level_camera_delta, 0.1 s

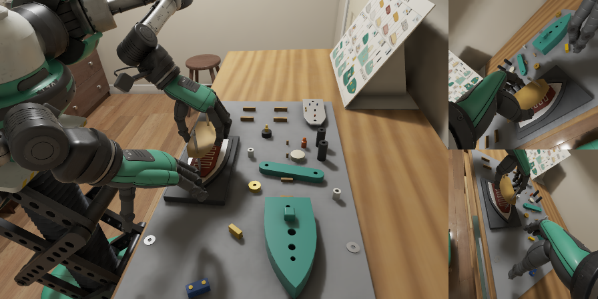R -132 348 325, 0 100 0, 80 0 61, 96, tips 15 -12 123, 21 106 124, 4 106 125, -13 107 122, -28 104 102. L -77 357 521, 1 100 1, -97 1 23, 54, tips 15 -12 124, 21 -81 125, 4 -82 125, -12 -79 122, -28 -78 110. Base. Camera 442, -5 60 80, 100 9 0

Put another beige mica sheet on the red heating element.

R500500500t500500500 L500525500500500500498t500498500i500501500m500500500r500501500 B500500500
